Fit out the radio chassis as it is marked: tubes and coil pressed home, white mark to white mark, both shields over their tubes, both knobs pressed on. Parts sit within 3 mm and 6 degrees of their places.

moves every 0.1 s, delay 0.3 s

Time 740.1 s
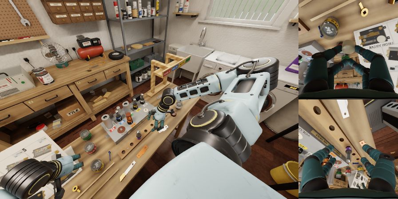C545 R511635333469595491528500404065t518459631i519541631m481541631r481460631e592544320 L420633281484593534410500457022t519520630i519481631m481495628r481505628e401589188

L549489550501507500500
L549489549501507499500
L549491548501507499500
L544492544501506500500
L537494537
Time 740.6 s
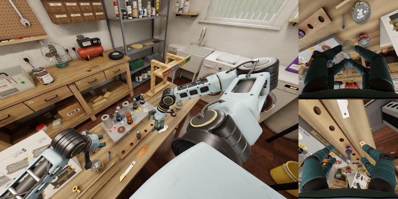C545 R511635332469595491528500404065t518459631i519541631m481541631r481460631e592544320 L439629302488593535406500466022t519520630i519481631m481495628r481505628e408592214

L526496526
hold
hold
L501499500
hold
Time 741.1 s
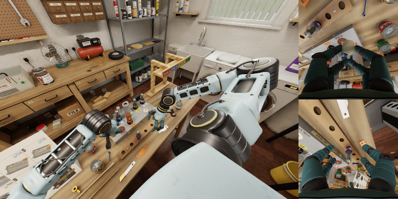C545 R511635332469595491528500404065t518459631i519541631m481541631r481460631e591544320 L455626317490593536404500472022t519520630i519481631m481495628r481505628e420589232

hold
hold
B500495500
B500488500
L501500499 B500478500
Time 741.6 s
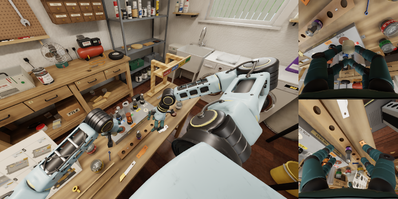C545 R511635332469595491528500404065t518459631i519541631m481541631r481460631e592544320 L456626318490593536404500472022t519520630i519481631m481495628r481505628e422589234

B500470500
B500462500
B500455500
B500450500
B500446500
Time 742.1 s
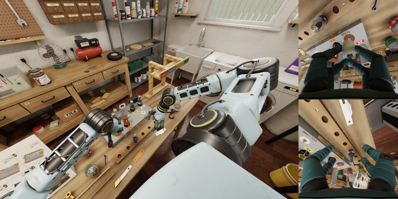C545 R511635333469595491528500404065t518459631i519541631m481541631r481460631e591544319 L456626319490593537404501472022t519520630i519481631m481495628r481505628e421589234

B500444500
B500443500
B500443500
B500445500
B500448500
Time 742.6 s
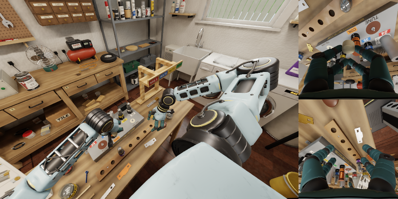C545 R511635332469595491528500404065t518459631i519541631m481541631r481460631e590544318 L456626318490593536404500472022t519520630i519481631m481495628r481505628e420589232

B500453500
B500459500
B500467500
B500475500
B500483500
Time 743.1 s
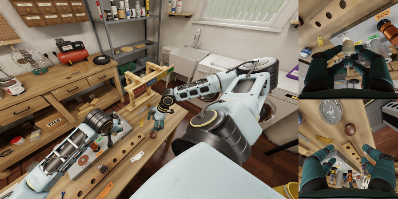C545 R510635332469595491528500404065t518459631i519541631m481541631r481460631e589544318 L455626318490593536404500472022t519520630i519481631m481495628r481505628e419589231

B500492500
hold
hold
hold
hold
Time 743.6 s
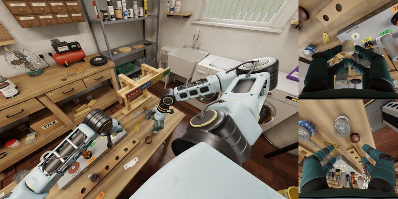C545 R510635332469595491528500404065t518459631i519541631m481541631r481460631e591544319 L455626318490593536404500472022t519520630i519481631m481495628r481505628e420589233

hold
L494508506t500478491i500537478
L486518512
L477532519
L473540523
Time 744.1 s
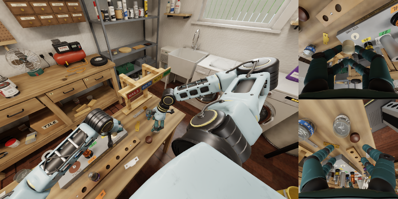C545 R511635332469595491528500404065t518459631i519541631m481541631r481460631e591544320 L456626318490593536404500472022t519520630i519481631m481495628r481505628e422589234

L475541521
L481536516
L489526509
L494517504
L498510500
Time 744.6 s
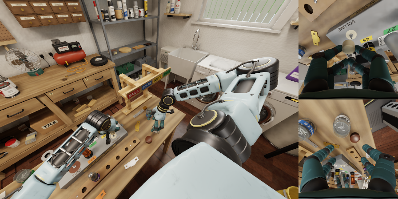C545 R511635332469595491528500404065t518459631i519541631m481541631r481460631e592544320 L447640327490593536404501472022t519520630i519481630m481495628r481505628e424590235

L499506499
hold
hold
hold
hold
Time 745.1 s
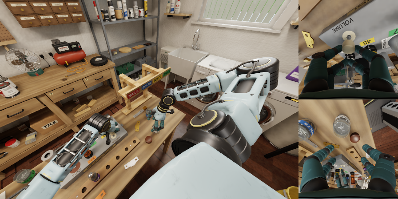C545 R511635332469595491528500404065t518459631i519541631m481541631r481460631e592544320 L445646329490593536404500472022t519520630i519481630m481495628r481505628e426592236

hold
L500499498
L499499497500500499500
hold
hold
L500499498
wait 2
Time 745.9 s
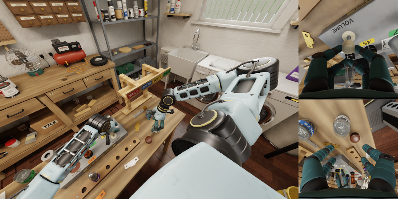C545 R511635332469595491528500404065t518459631i519541631m481541631r481460631e592544320 L445646328491593536404501472022t519520630i519481630m481495628r481505628e426592235

L500500498500500501500
L500502498499500501500
L500504498
L500506499499500501500
L500508499
L500508499
L500508498
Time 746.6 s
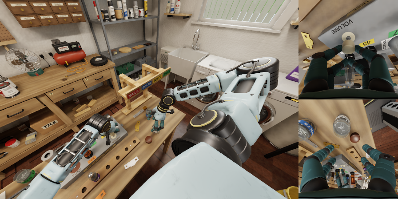C545 R511635332469595491528500404065t518459631i519541631m481541631r481460631e592544320 L445647328490593535404500472022t519520630i519481630m481495628r481505628e426592236

L500507498
hold
hold
hold
hold
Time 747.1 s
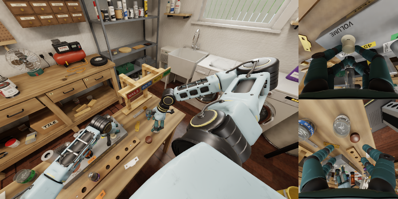C545 R511635332469595491528500404065t518459631i519541631m481541631r481460631e592544320 L445650328489593535404499472022t519520630i519481630m481495628r481505628e428593236

L500505498t500473488i500542472m500530477r500470477
L500510498t500467482i500548461m500537466r500463466
L500515498t500466481i500549459m500538464r500462464
L500517498i500549458
L500516498i500548459
L500514498t500465479i500548461
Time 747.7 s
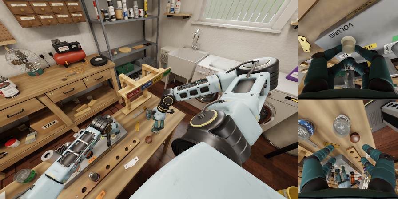C545 R511635332469595491528500404065t518459631i519541631m481541631r481460631e592544320 L445652328489593535404500472022t519520630i519481630m481495628r481505628e428593236

L499504498i500547462
L499496498
L499494498
hold
R500498497
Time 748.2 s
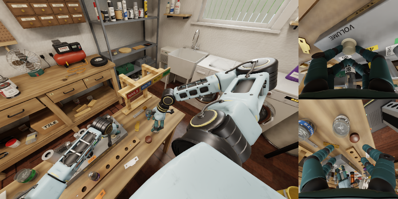C545 R510635333469595491528500404065t518459631i519541631m481541631r481460631e591545321 L444654329489593535404499472021t518520629i519483629m481496628r481505628e429593237

hold
hold
hold
R494503492 L500497498t500481492i500529485m500523485r500477485
R488508485 L500496498t499500500i500500499m500501500r500501500
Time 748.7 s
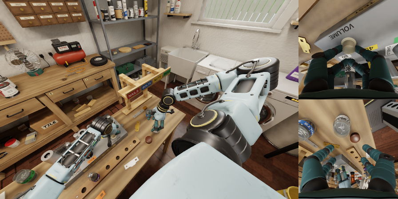C545 R511635332469595491528500404065t518459631i519541631m481541631r481460631e592544319 L445653328490593535404500472021t518520629i519482630m481496628r481505628e428593235

R481518477 L499484497t500502500i500498500m500498500r500502500
R477527473 L498469495500499500500t500504500i500497500m500496500r500504500
R477536473 L494456486500497500500t501509500i500492500m500484501r500515501
R480540477 L489450474499494499500t501508501m500481502r500518502
R486537483 L481452461499491499500t501503501m500483502r500517502
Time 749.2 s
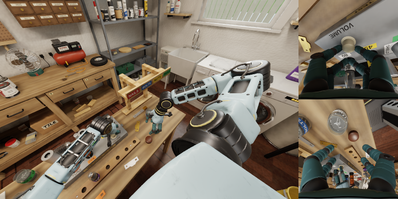C545 R507639328469595491528500404065t518459631i519541631m481541631r481460631e590547322 L445650328489593536404500472027t518522630i519479630m481493628r481507628e428593235

R491530488501499500500 L475458450499489499500t500500501i500497501
R496519492 L471467443499488500500m500494501r500506501e464496462
L469473439498488500500e466497457
R500503498 L467480437498488500500
L465484436498488499500
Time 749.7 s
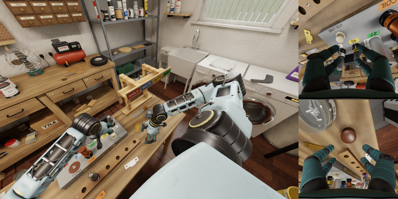C545 R500653321469595491528500404065t518459631i519541631m481541631r481460631e584561328 L439632316487593534407501463041t519529631i519471631m481474630r481526630e418591228

L464489436498487499500r500501500
L463491436498487499500
L462494436498487499500
L461495436498488500500
L461498437498488500500
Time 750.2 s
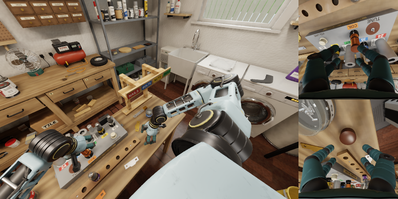C545 R500655321469595491529500404065t518459631i519541631m481541631r481460631e583563329 L425625292482593531415501448042t518529631i519471631m481472631r481528631e405590209

L460500437498488500500
L460502438498488499500
L461503440498489499500
L467504448499491500500
L474504459
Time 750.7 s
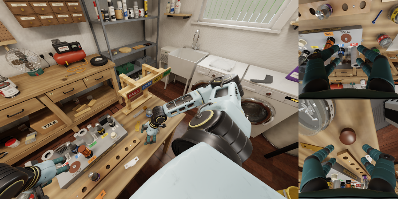C545 R500655321469595491529500404065t518459631i519541631m481541631r481460631e583563329 L409623267478594526424501434042t518529631i519471631m481472631r481529631e400586184

L484502474
L492501487499499500500
hold
hold
hold
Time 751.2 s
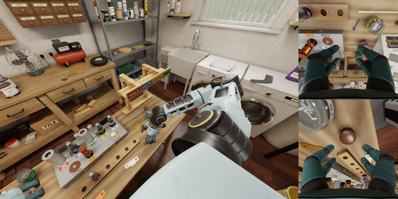C545 R500655321469595491529501404065t518459631i519541631m481541631r481460631e583563329 L398625250476594524431500428042t518529631i519471631m481472631r481529631e401577162

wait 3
R500499498 L501500499
hold
hold
L501500499
hold
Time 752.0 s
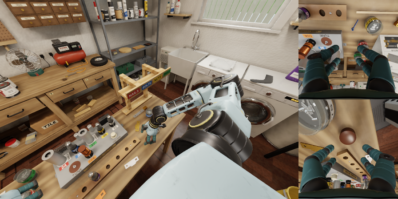C545 R500655321469595491529501404065t518459631i519541631m481541631r481460631e583563329 L397625250476594523431500427042t518529631i519471631m481472631r481529631e401576161

hold
R501507501t500502499i500496500m500496500r500504500
R502515502499501501500t500508499i500487499m500487499r500513499
R502522501t500503500i500494500m500494500r500506500
R501524501i500501500m500501500r500499500
R501521500500500500500r500495501
R501517499t500499500
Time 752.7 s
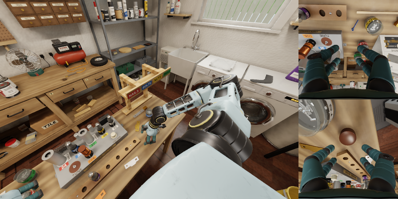C545 R500656321469595491529500404058t518462631i519537631m481537631r481463631e582564329 L397625250476594523431500427042t518529631i519471631m481472631r481529631e401576161

hold
hold
hold
hold
Rt500506500i500494500m500494500r500506500
